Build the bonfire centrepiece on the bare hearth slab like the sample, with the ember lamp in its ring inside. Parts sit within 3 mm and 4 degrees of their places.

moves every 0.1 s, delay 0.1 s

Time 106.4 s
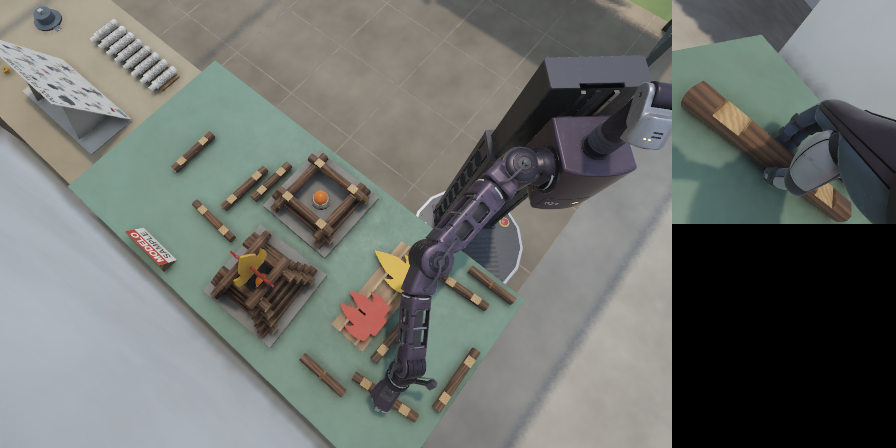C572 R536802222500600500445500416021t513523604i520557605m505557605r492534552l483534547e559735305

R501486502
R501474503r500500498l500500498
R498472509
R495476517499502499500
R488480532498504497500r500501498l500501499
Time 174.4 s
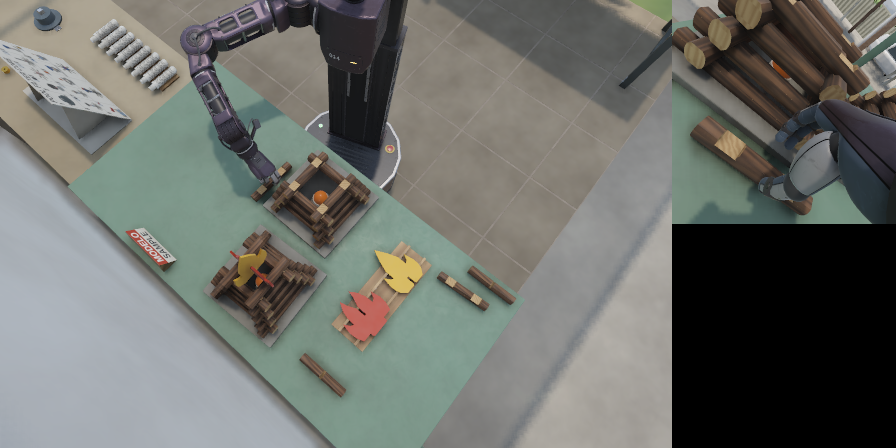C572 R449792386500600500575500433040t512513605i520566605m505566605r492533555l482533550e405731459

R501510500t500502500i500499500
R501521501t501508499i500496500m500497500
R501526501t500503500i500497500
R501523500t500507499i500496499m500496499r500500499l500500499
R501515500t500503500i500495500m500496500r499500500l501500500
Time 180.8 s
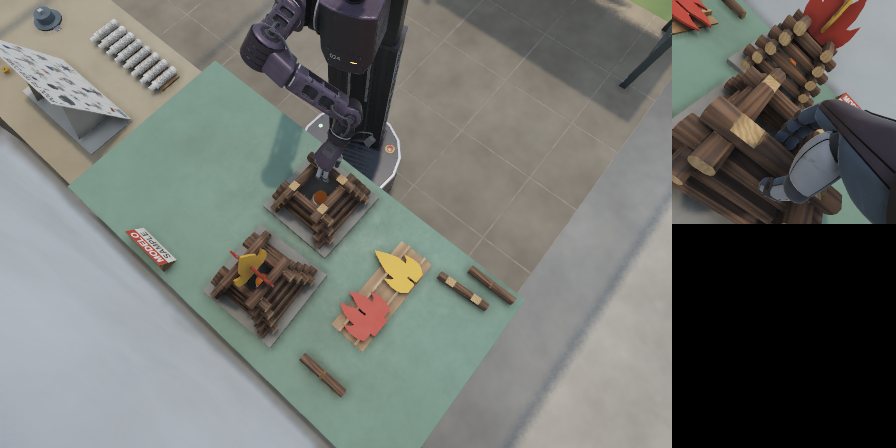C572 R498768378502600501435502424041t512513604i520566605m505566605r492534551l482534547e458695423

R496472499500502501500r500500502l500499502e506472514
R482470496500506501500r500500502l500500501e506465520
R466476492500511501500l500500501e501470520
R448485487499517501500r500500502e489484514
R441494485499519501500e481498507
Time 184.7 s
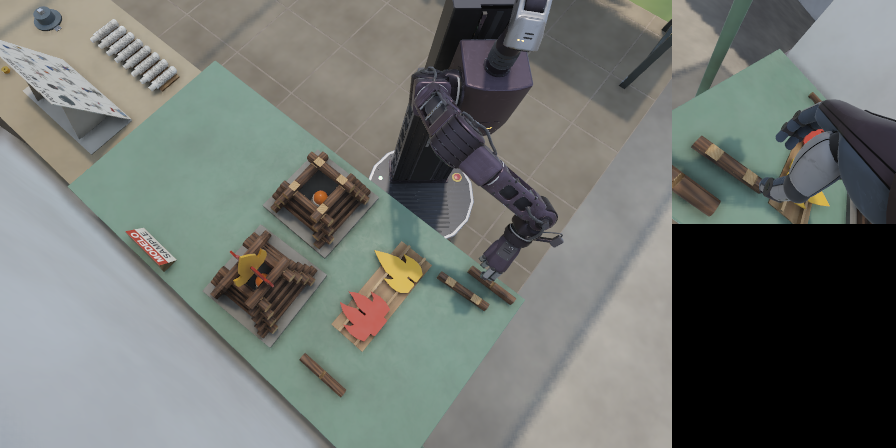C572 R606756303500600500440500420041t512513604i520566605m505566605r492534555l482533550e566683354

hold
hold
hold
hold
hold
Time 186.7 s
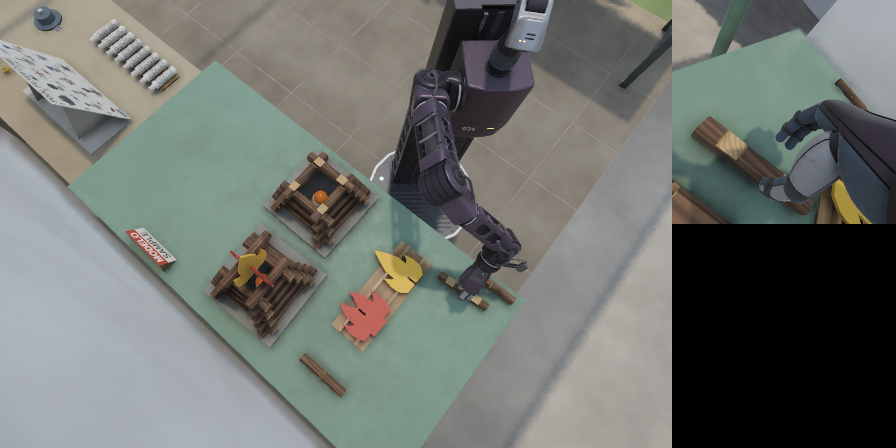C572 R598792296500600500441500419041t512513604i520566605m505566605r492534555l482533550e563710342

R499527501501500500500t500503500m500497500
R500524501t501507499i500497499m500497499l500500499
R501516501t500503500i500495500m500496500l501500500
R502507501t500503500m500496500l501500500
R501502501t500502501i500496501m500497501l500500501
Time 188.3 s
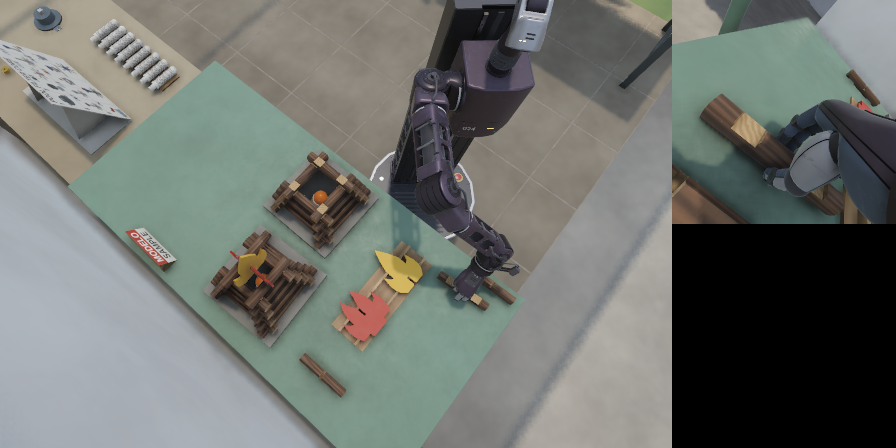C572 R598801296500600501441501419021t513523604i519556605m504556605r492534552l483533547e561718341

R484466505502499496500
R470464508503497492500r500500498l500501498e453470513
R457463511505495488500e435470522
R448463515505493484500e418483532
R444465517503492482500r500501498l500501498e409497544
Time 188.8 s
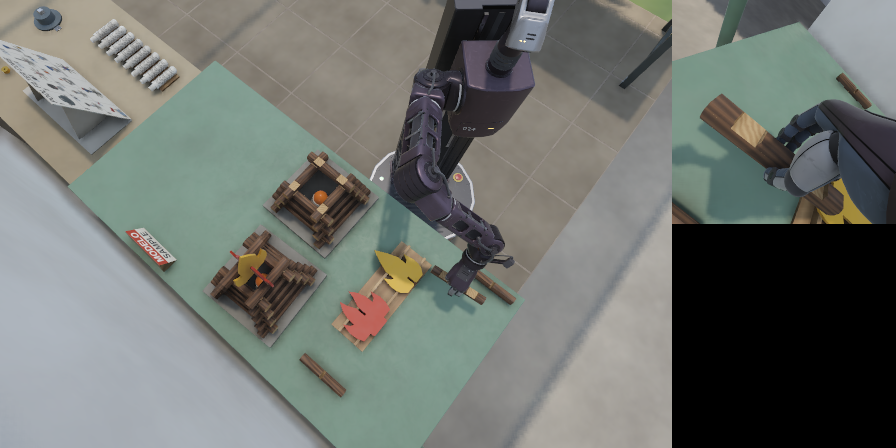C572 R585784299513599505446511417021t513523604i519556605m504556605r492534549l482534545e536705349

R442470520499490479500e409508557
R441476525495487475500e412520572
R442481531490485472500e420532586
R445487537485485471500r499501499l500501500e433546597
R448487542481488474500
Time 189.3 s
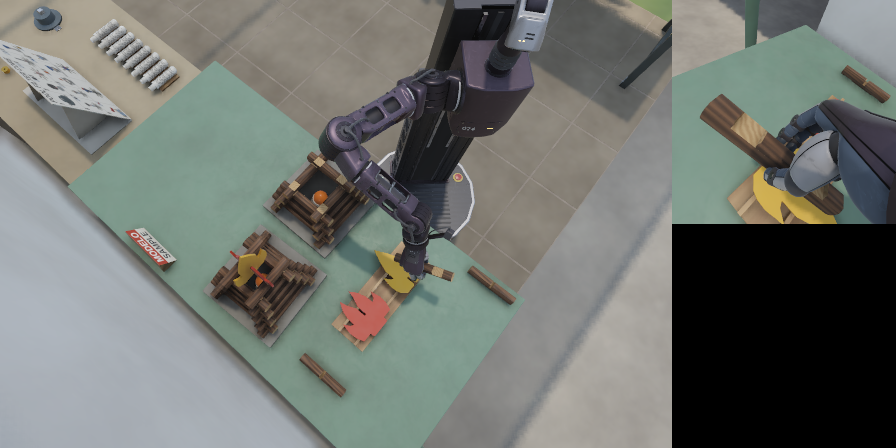C572 R560772309546589506468522408021t513523604i519556605m504556605r492535547l482535543e501712376

R452484546480493480500
R456478547482497486500
R460473547486501492500
R462469545490504498500
R463467544494507503500e514529559
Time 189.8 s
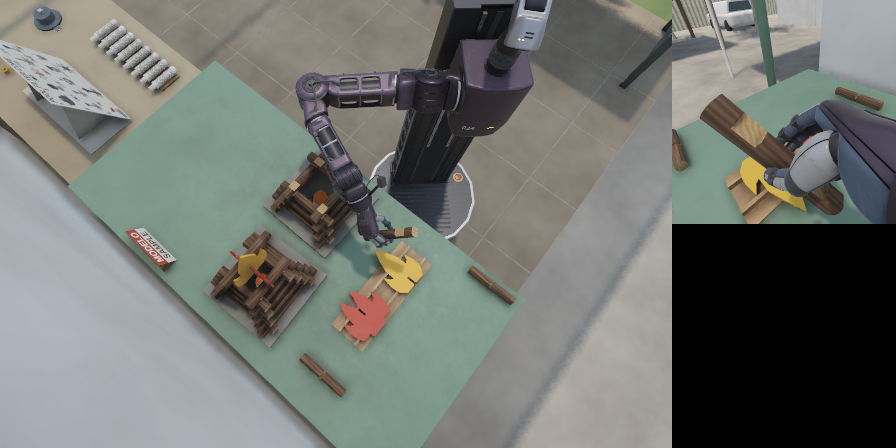C572 R536762331571570487483499402021t513523604i519556605m504556605r491536547l481535543e487733423

R461466542498510508500e515523547
R459468540503513512500e513513536
R454473537507516517500e509502524
R450482532511518521500e505488519
R447496526516519524500e502470516
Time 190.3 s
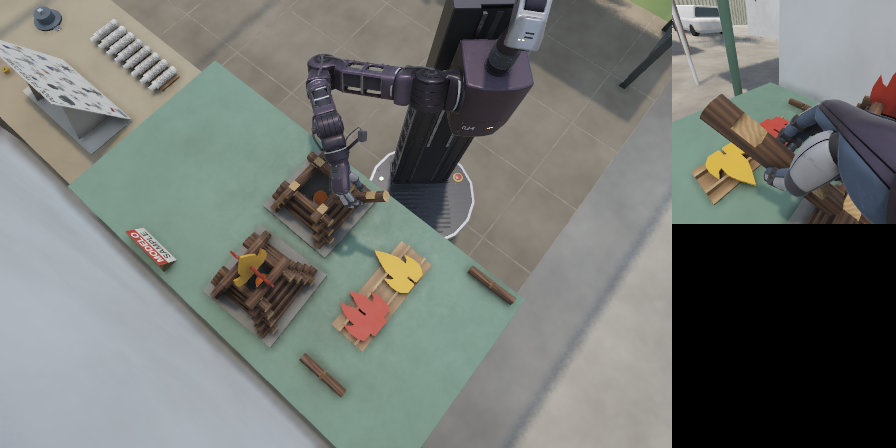C572 R512745353551581472462492408021t513523604i519556605m504556605r491536547l481535543e494741448

R448513517519519525500e501453513
R451528508521518525500e499451503
R456537501521515523500e495461490
R465539498517511518500e494472482
R478534497512507512500e494485484
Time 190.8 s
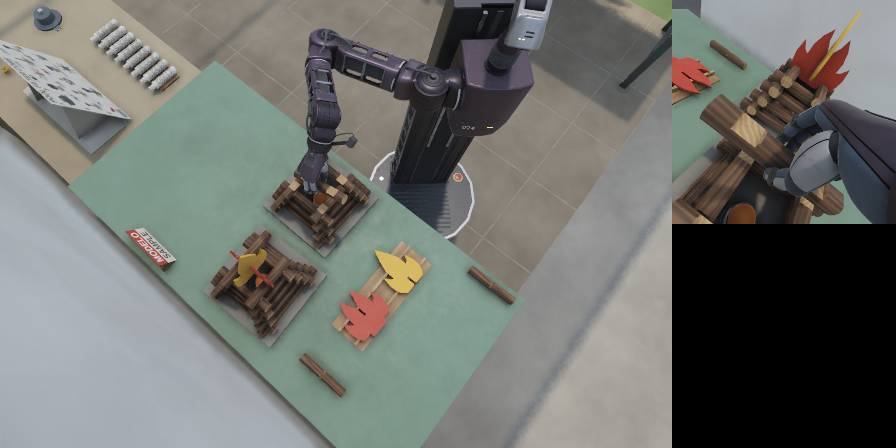C572 R489754360512599490441499420021t513523604i519556605m504556605r491536547l481535543e494724450

R489523498506504507500e496493490
R497511498e498497494
R500503499501501501500
hold
hold
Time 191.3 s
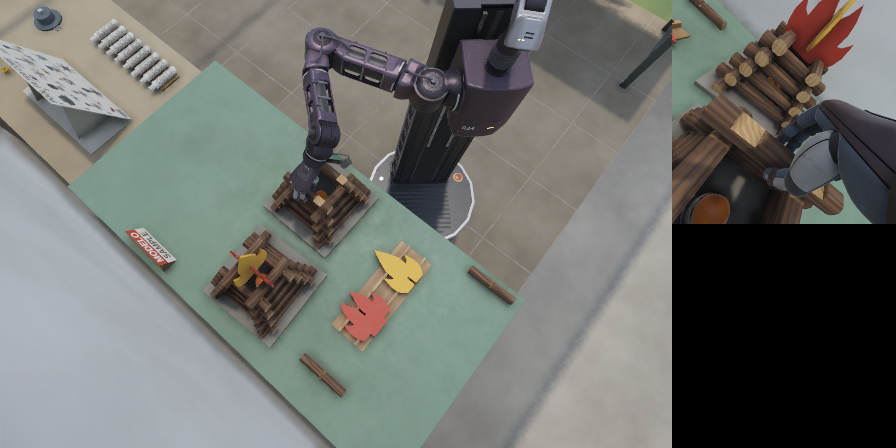C572 R482764359500600500435500424021t513523604i519556605m504556605r491536547l481535543e492720445

hold
hold
R501500498
hold
R501500498
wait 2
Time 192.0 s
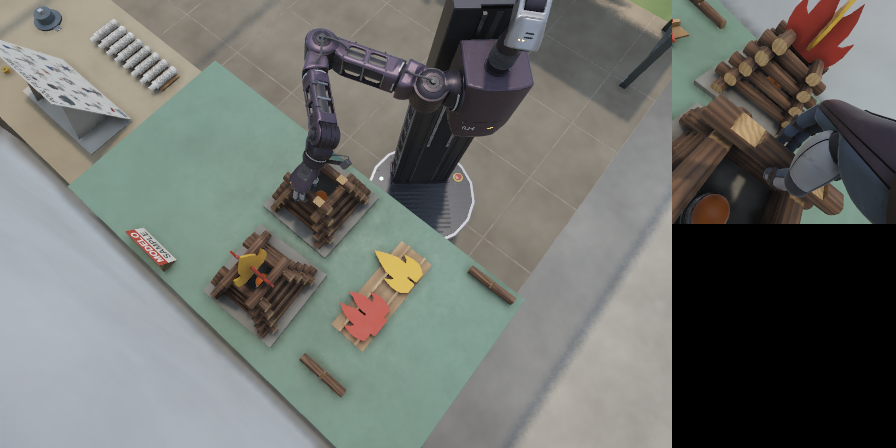C572 R482764359500600500435500424021t513523604i519556605m504556605r491536547l481535543e492720445

R501504499
R502509499499500500500
R502512499
R501510499
R501506499500500501500
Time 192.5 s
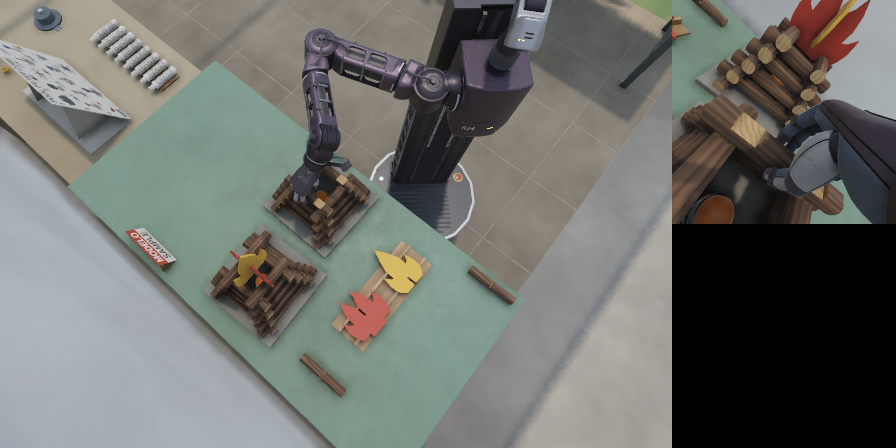C572 R482768359500600499435500424021t513523604i519556605m504556605r491536547l481535543e492720445

hold
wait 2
R501499500t501511497i500493498m500495498
R501498500t501500500i500499500m500499500
Rt500498500i500502500m500502500
Rt500497500i499505500m500504500
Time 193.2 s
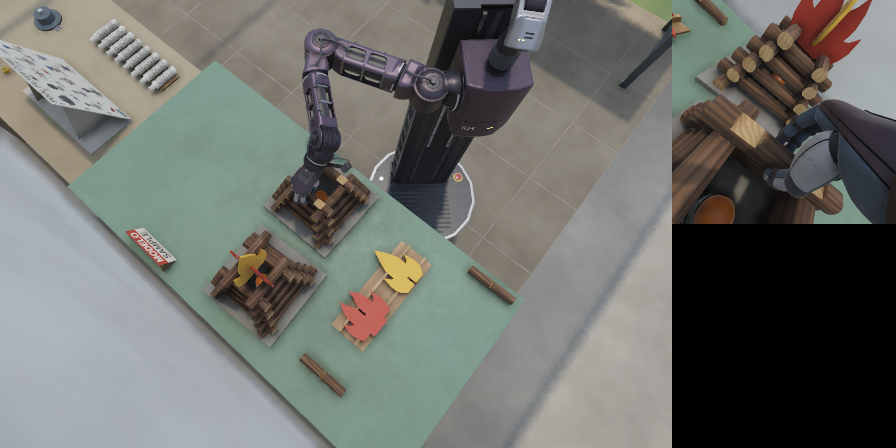C572 R482769359500600499435499424023t513521604i520556606m504557605r491536547l481535543e492720445

R501499499t500492500i500510500m500510500r500500501l500500501
Rt500492500r500498505l501498504
Rt500494500i500505500m501505500r500499504l500499503
Rt500498500i500501500r501498504l501498504
R501497500r500500504l500500502
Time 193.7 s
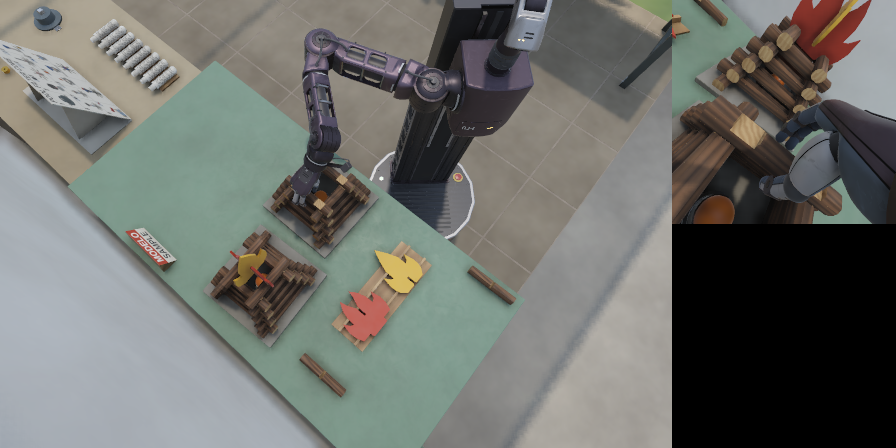C572 R482768359500600499435499424040t513513604i520566606m505566605r491534550l482534546e492720445

R501486500r500500504
R502474499l500500501
R506469496497499498500l500500501
R513470491493496496500
R524477483487493492500l500500501e500507503
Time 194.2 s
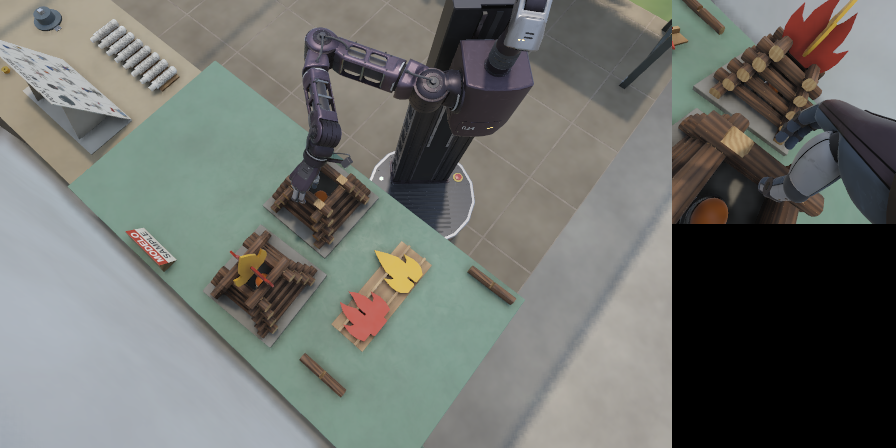C572 R483759358501600497436498423041t513513604i520566606m505566605r491534555l482534548e492720445

R536483476481490488500e500512503
R546488469477488484500e499513501
R551490466476487483500e497514496
R554493463479488483500
R555497463483489484500
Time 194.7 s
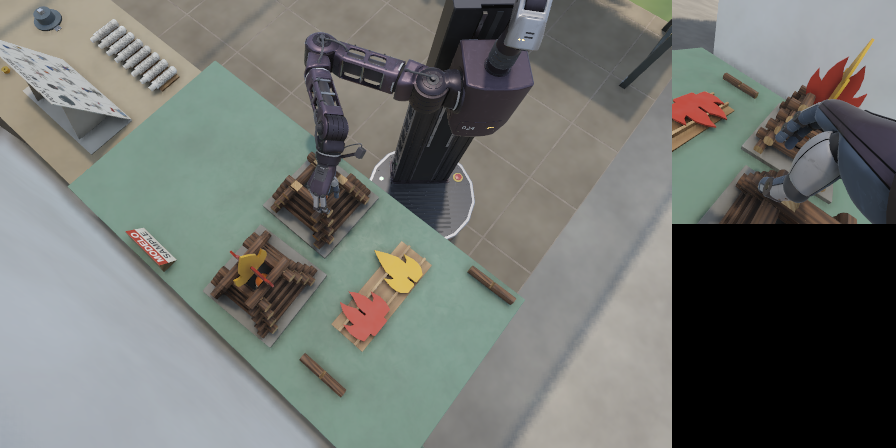C572 R503751343527590466449484416041t513513604i520566606m505566605r491534555l481534549e491725443

R556503463489491485500
R558507464494493487500
R558512465501496489500
R558516466507498490500
R557520468513499492500
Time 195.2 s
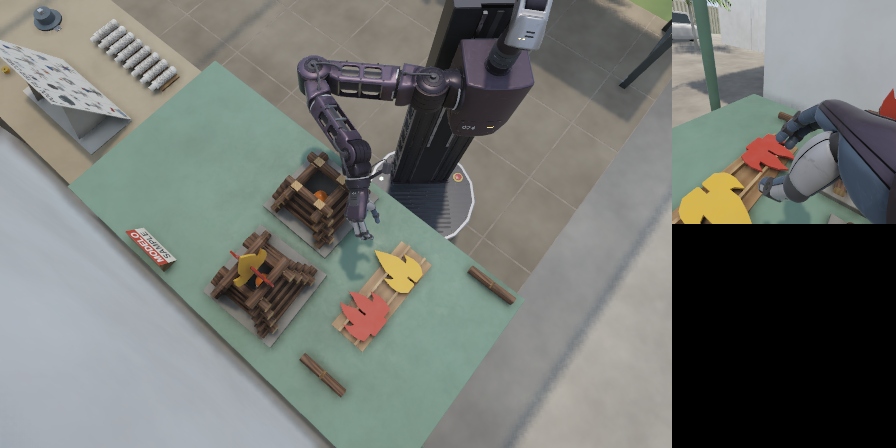C572 R529752327549578461455484412041t513513604i520566606m505566605r491534555l481534549e487726425

R556523470517500495500
R557526472521501497500
R557528474525502499500
R558529476528502502500
R559528479528502505500
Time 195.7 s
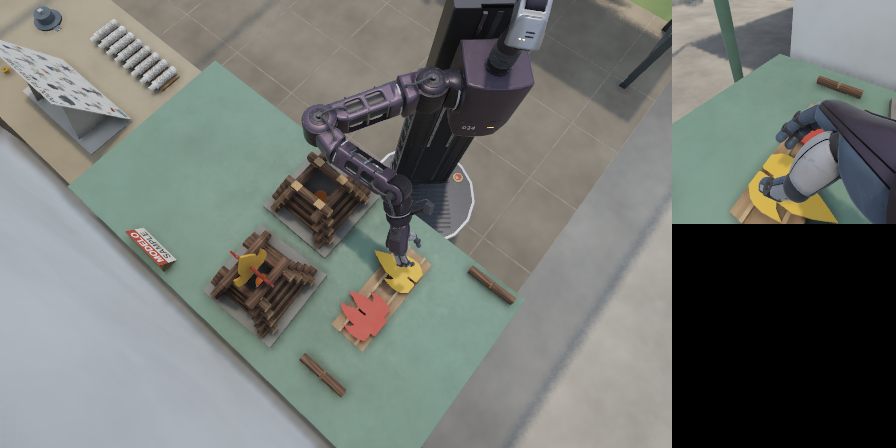C572 R560766312556582489454520414041t513513604i520566606m505566605r491534555l481534549e498727378

R562525484526501508500
R563520489521500512500
R563512494509498518500
R564506497497497522500e583433459
R565509497489498524500e598424469
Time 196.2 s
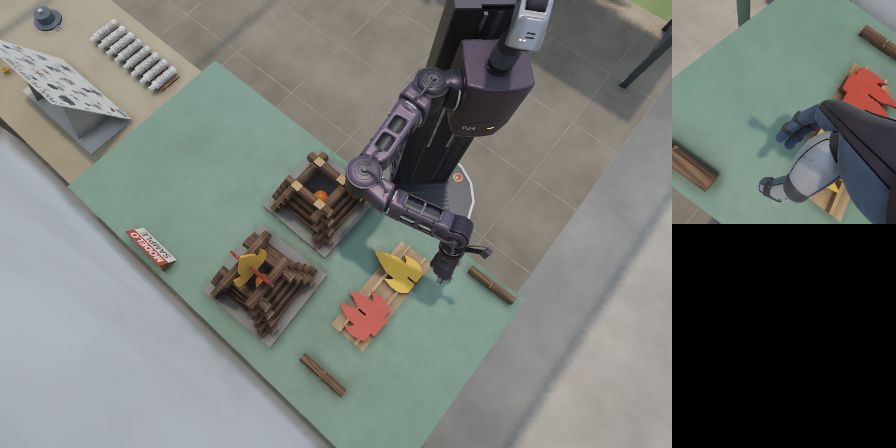C572 R590777307538591518447537424041t513513604i520566606m505566605r491534555l481534549e531720348

R561514492485501525500e609448479
R560522489488503522500e601498485
R552527488492504517500
R536527491496504511500
R522521496498502506500
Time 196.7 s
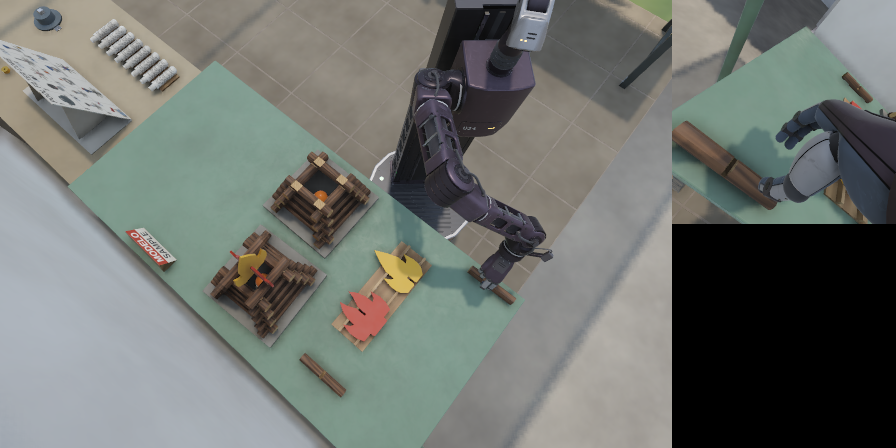C572 R615785302506600502438505422041t513513604i520566606m505566605r491534555l481534549e569711342

R510512500
R504505501499500501500
R501501501
hold
hold
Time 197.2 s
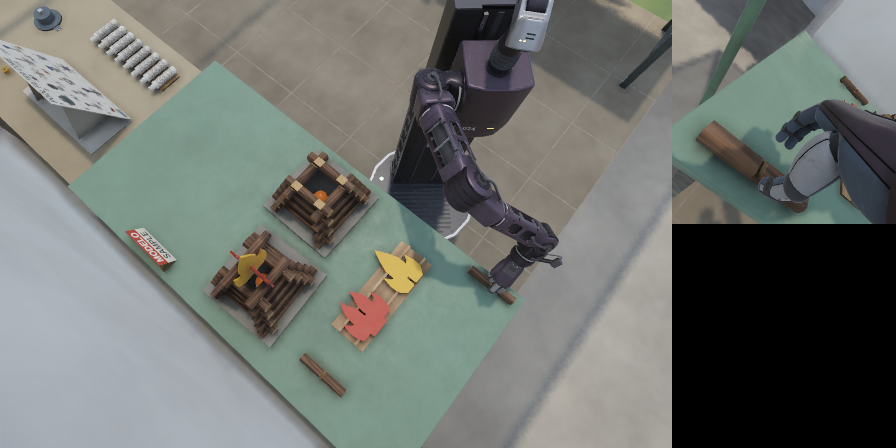C572 R621791300500600500436499423041t513513604i520566606m505566605r491534555l481534549e579718342

hold
hold
R500499503
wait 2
R500500501
hold
Rt500501500i500498500m500499500l501499501
R500506500t500503500
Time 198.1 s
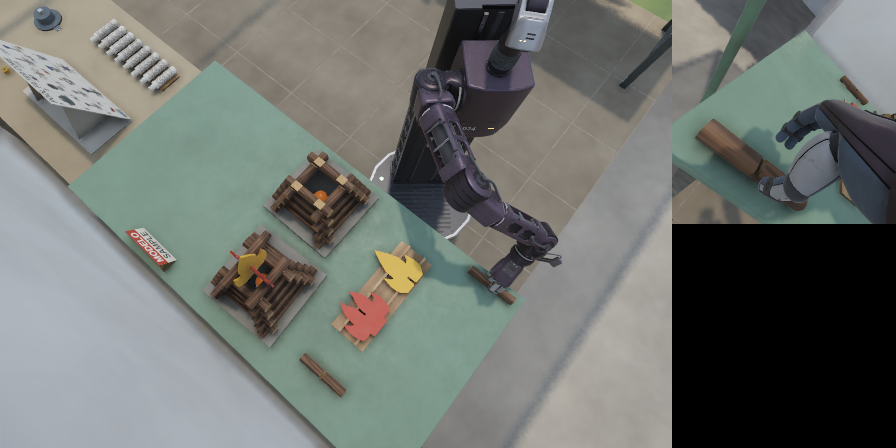C572 R620791301500600500436500423040t513513604i520566606m505566605r491534555l481534549e579718342

R500517499t500511498i500494499m500496499r500500499l501500499
R500525499t500505500i500497500m500498500r500499500l501500500e501524498
R500526500t501512498i500493499m500494499r500500498l500500499e500527498
R500520501500500499500t500501501i500496500m500496501r500500501l500500501
R501511501500500499500t500501501i500495500m500496501
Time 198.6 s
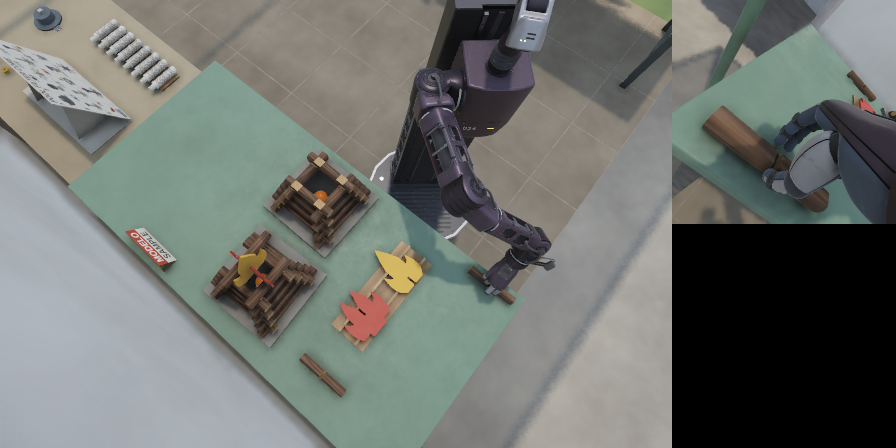C572 R620801300500600500436500423024t513523603i520559605m505561604r491534554l482533549e579725342

R501504501t499495501i500501500m500497501
Rt500497500m500495500
Rm500495500
Rm500495500
Rt500506499i500498500m500498499
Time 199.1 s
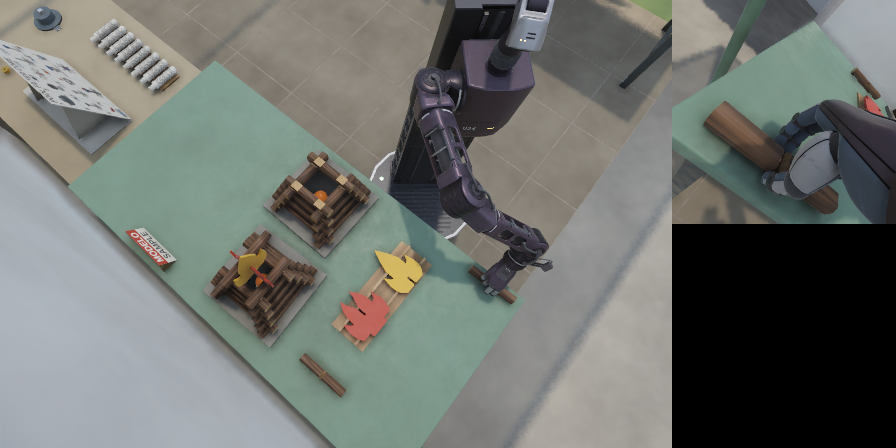C572 R620803300501600500436500423026t513518604i520559605m505555606r491534556l482533550e579728342

Rt501515497i500494499m500495498r500500498l500500498
Rt502523494i499490498m499492496
Rt502521493i499491497m499489495r500500497l501500498
Rt501521493i499490497m499487494l501501498
R500497501r500500498
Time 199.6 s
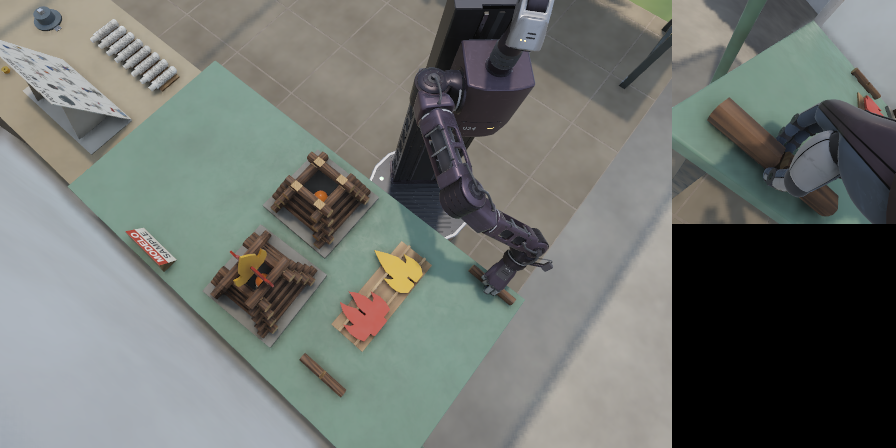C572 R621803300501600500436500423021t513523604i519556605m505555605r492534553l482533548e579728342

R500486501r500500498l500500498
R498475502500499500500m500488495r500500498l500500498e493478500
R489469505502495499500e483468499
R478470510504489497500i499491498r500500498l500500498e468457501
R463471515507482495500e447455504
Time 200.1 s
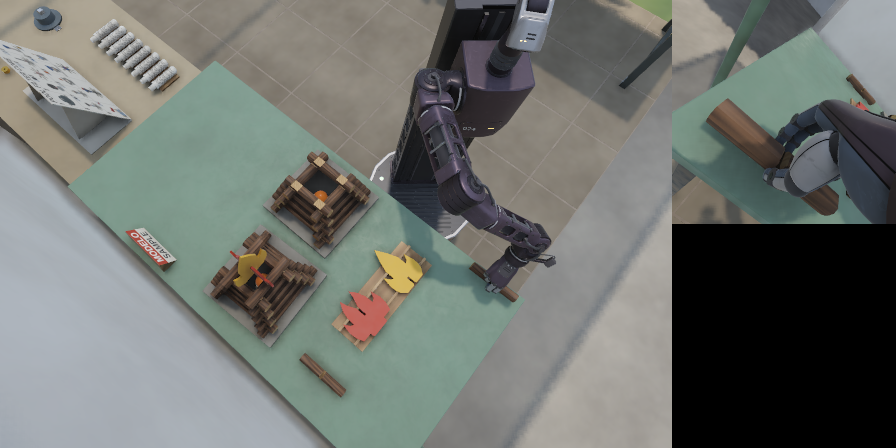C572 R618794301501600502440502420021t513522604i520556605m506555605r492534550l482534545e576721341

R451471521509477493500e427460510
R445471524509474492500r500501498l500501499e412475517
R443472526508473492500e408483527
R443474527505472492500e410489538
R444476529502473491500e414496548
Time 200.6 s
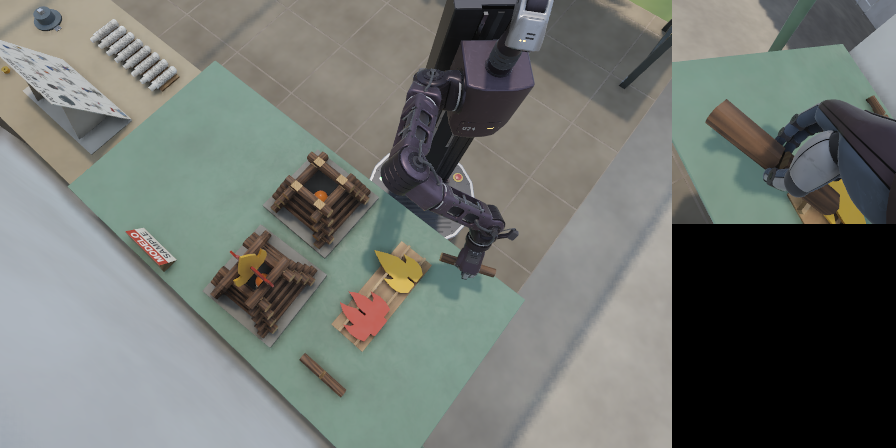C572 R593780312510598516478518404021t513522604i520556605m506555605r492535548l482535543e541704347

R445479530498474490500e417509558
R444482532495475490500e420523569
R443485535491475490500e426538581
R443487537488476490500
R445488539485478490500
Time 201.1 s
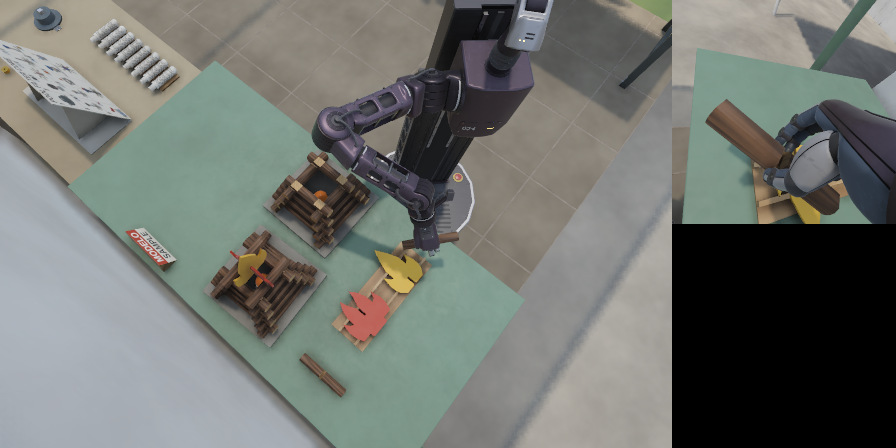C572 R565770328519597514523509403021t513522604i520556605m506555605r492535548l482535543e500711378

R447489541483480491500
R449488543481482492500
R451486544481485494500e506560592
R454482546482487497500e518557578
R456478547483489501500
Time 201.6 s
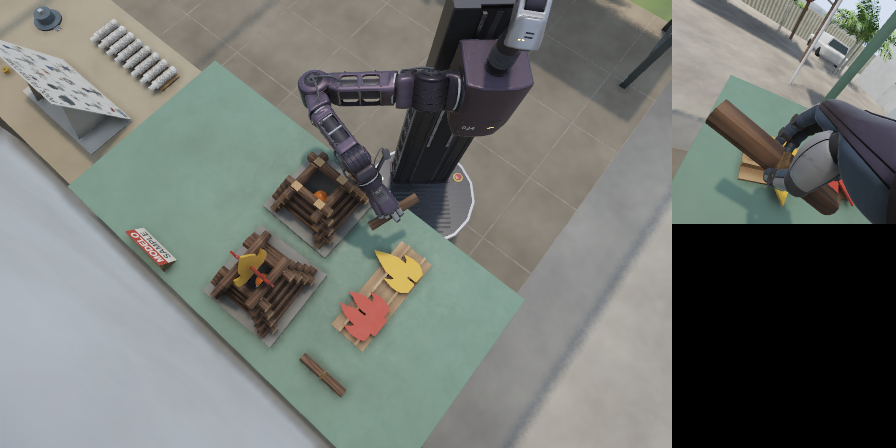C572 R537763350531594489552473419021t513522604i520556605m506555605r492535548l482535543e490743433

R459473545486492506500e522528548
R461470542491495510500e515502538
R461469536497496515500e506478529
R461472526502497519500e498462516
R461484510508495519500e491457501
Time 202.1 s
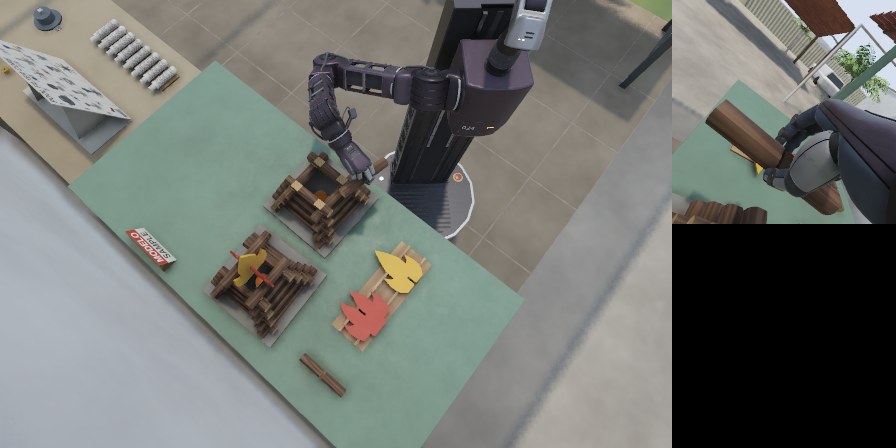C572 R517749369515596478564474428021t513522604i520556605m506555605r492535548l482535543e496743451

R461500494513494515500e486457484
R462517481515492510500e484459472
R467526476514492506500
R477527480510493504500
R487522488505496502500
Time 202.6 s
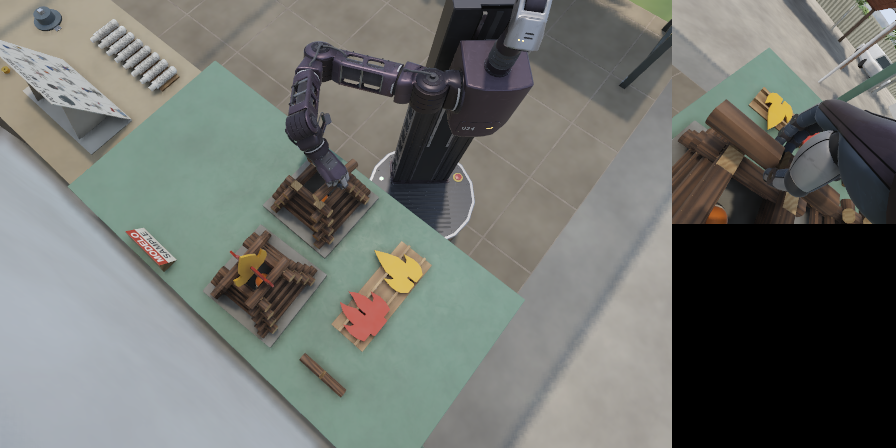C572 R501754364501600498575498434021t513522604i520556605m506555605r492535548l482535543e491729443

R495513495
hold
hold
hold
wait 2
R501499499
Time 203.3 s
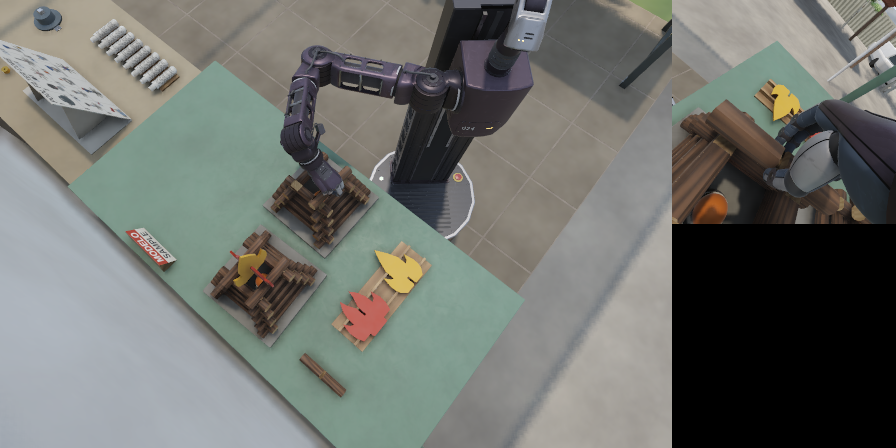C572 R498759362500600500576500435021t513522604i520556605m506555605r492535548l482535543e490728438

R502499498
hold
R501500499
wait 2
R501503500501499500500
R501508500502498498500
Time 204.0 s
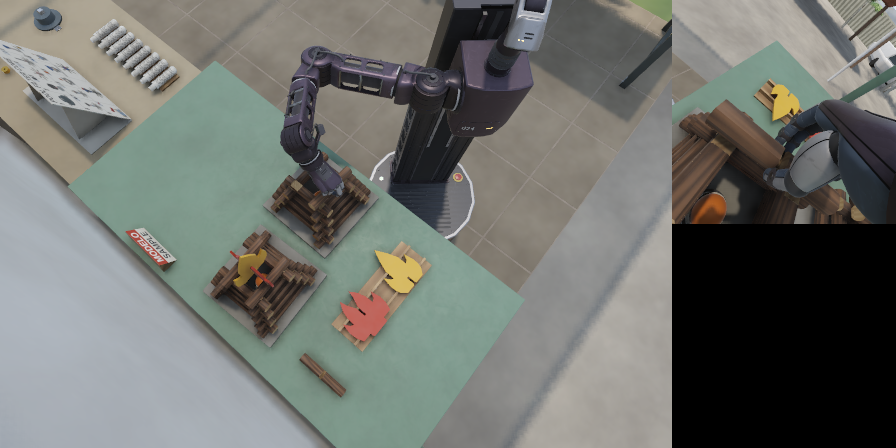C572 R498759361500600500576500435021t513522604i520556605m506555605r492535548l482535543e489728438

R501512500e500497498
R501512500501499499500e501495500
R501509500e501495501
hold
Rt500521493i499491497m499489496r500501499l500501499
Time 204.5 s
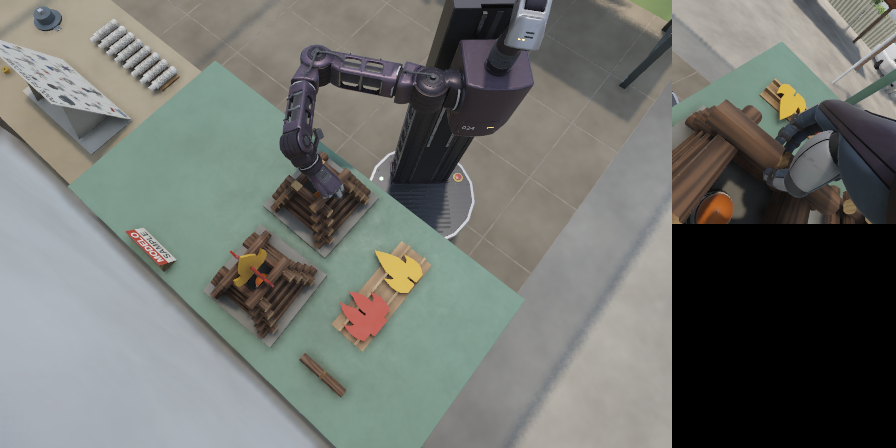C572 R498764361502600502578500437021t513522604i520556605m506555605r492535548l482535543e489726437

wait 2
R501500499t500515495i499493498m500492497
R501499499t500504499i500498499m500498499e500496499
Rt500499500i500501500m500501500
R501499500t500497500i500504500m500503500
Rt500495500i500506500m500506500r500499501l500499501
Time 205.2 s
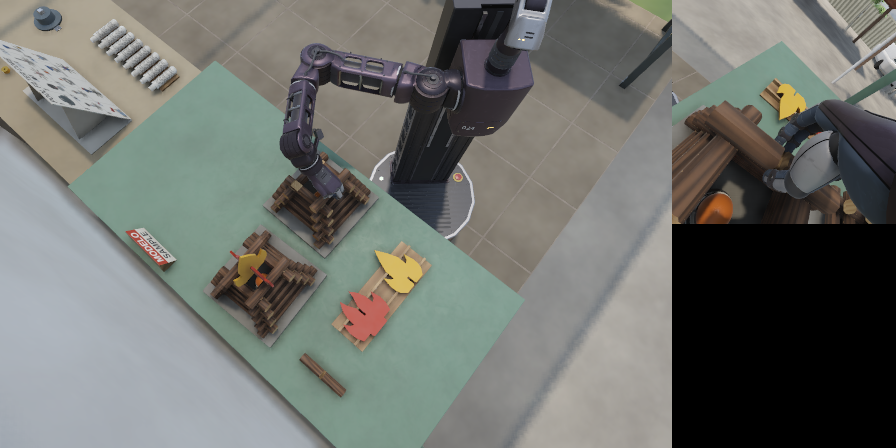C572 R498764361502600502578500437023t512521604i520556605m506556605r492536547l481536542e489725437

Rt500491500i500510501m500510500r500500503l501498504
Rt500494500i500506501m500508500r500499503l500499503
Rm500504500r500499506l501499504
R501495499l500500503
R501483499
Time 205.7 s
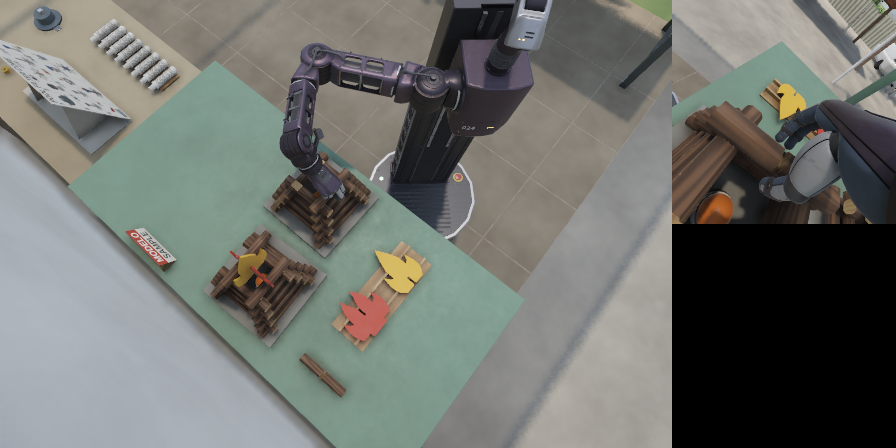C572 R498764361502600502578500437040t512513604i520565606m506566605r492534552l482534547e489725437

R501473494500503500500r500500502e500486495
R502471481500510500500r500500502l500500501e499480490
R504478464500519501500l501499502e497484480
R506487444500529501500
R506495432500536501500
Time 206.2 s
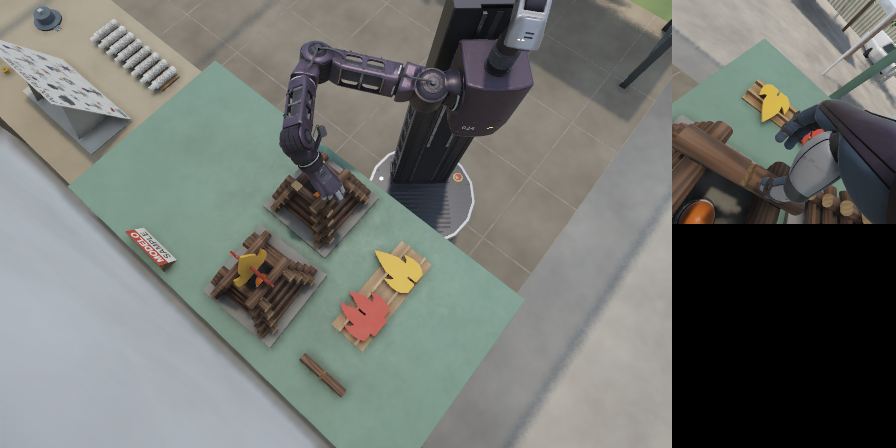C572 R499752352501600502565501424040t512512604i520565606m506566605r492534555l482533549e488719429

R506499427499538501500
R506499433499535501500
R505499447499528501500
R504499464499520502500
R502499483499510502500
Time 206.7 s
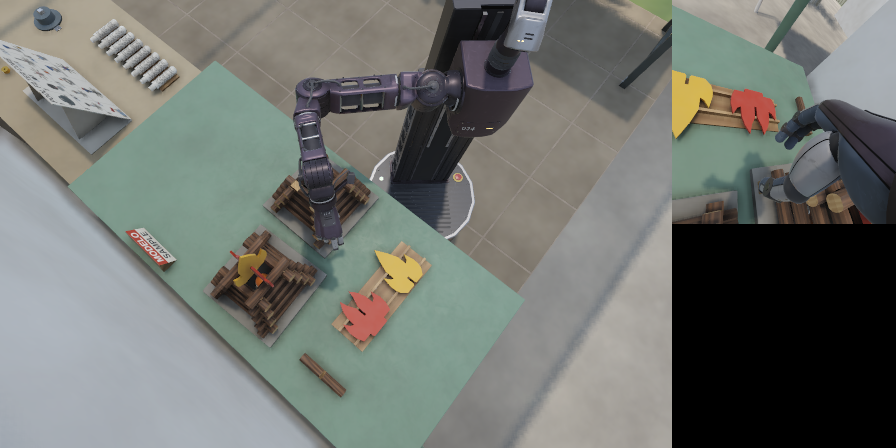C572 R501752321502600502515502401040t512513604i520565606m506566605r492534556l483533550e488727405

R501499495499504501500
hold
hold
hold
hold
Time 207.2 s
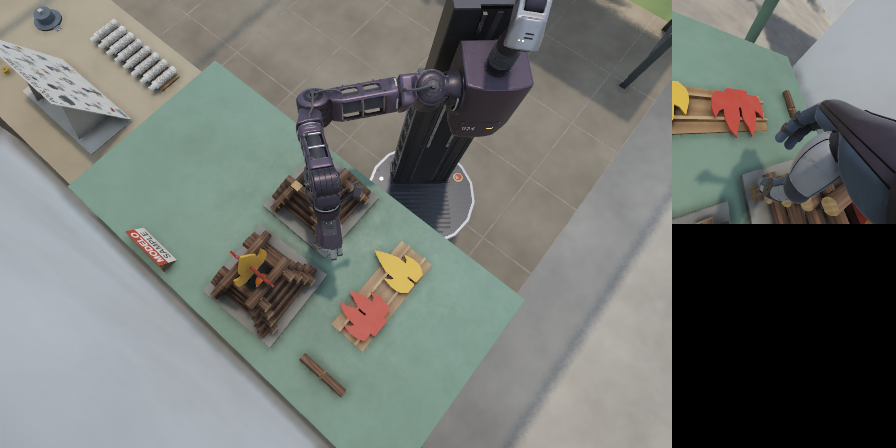C572 R501752319501600501509501400040t512513604i520565606m506566605r492534556l483533550e488728404

B502500500
B512501500
B527502500
B541502501
B551503501
B556503501
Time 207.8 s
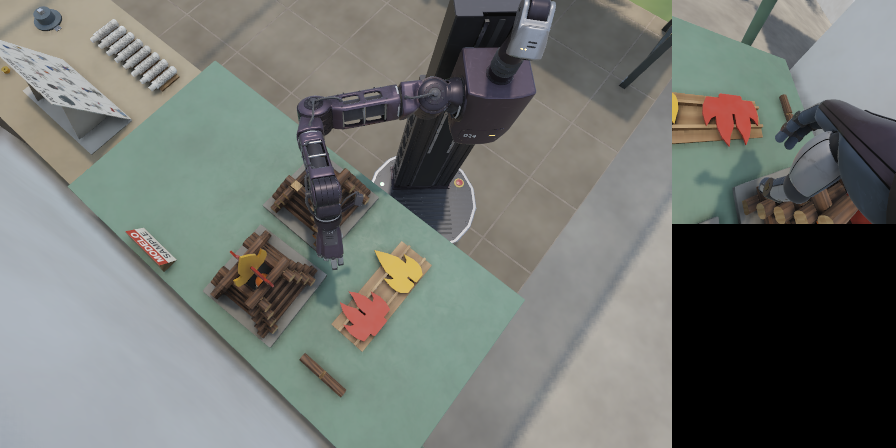C572 R502752306501600501510501400040t512513604i520565606m506566605r492534556l483533550e489728388

B558503500
B553503501
B542503501
B529502500
B514501500
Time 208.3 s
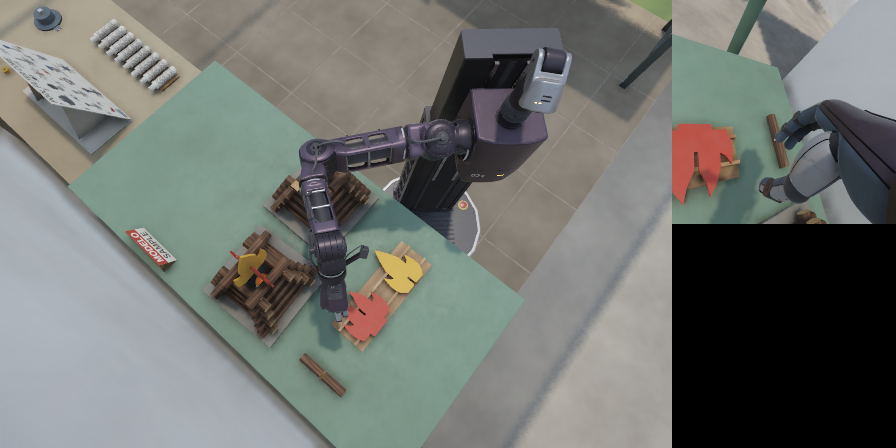C572 R505752279501600502510501401040t512513604i520565606m506566605r492534556l483533550e491728365

hold
hold
hold
hold
hold
